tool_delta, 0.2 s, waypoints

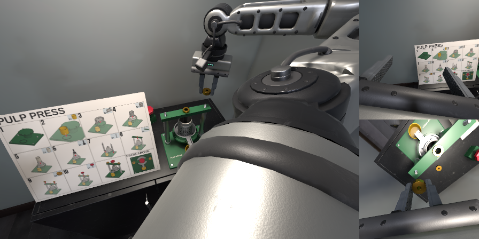R 94 308 426, 0 100 1, -96 -1 27, 28. L -404 133 3, -25 39 89, 94 30 14, 110. Base. Head -57 47. Camera 556, 0 73 68, 100 0 0

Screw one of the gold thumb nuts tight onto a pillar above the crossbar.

R514494528500501496493 L500500501 B500500500
